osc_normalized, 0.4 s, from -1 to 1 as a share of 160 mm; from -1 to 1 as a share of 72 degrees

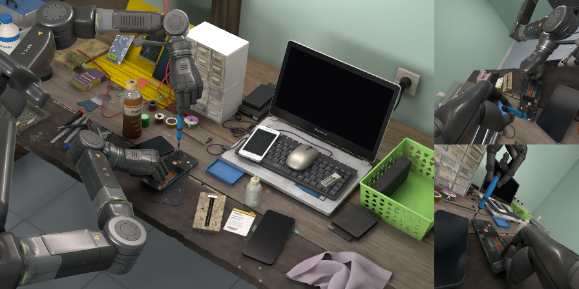R 472 230 17, 42 7 -91, 91 -2 42, 0, tips 21 44 80, 18 48 125, 6 43 74, -10 40 66, -22 38 60. L 541 351 142, 5 -9 -99, -9 99 -10, 3, tips 16 -34 124, 16 -58 126, 7 -45 62, -10 -43 56, -22 -42 51. Camera 329 -1141 1264, 16 76 -63, 99 -15 7

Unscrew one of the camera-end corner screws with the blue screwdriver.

[0.000, 0.000, 0.000, 0.000, 0.000, 0.000, 1.00, 0.000, 0.000, 0.000, 0.000, 0.000, 0.000, 0.000, 0.000, 0.000, 0.000, 0.000, 0.000, 0.000, 0.000, 0.000, -0.001, 0.001, -0.020, 0.000, 0.000, 0.000, 1.00, -0.006, 0.000, -0.001, 0.000, 0.000, 0.000, 0.000, 0.000, 0.000, 0.000, 0.000, 0.000, 0.000, 0.000, 0.000]
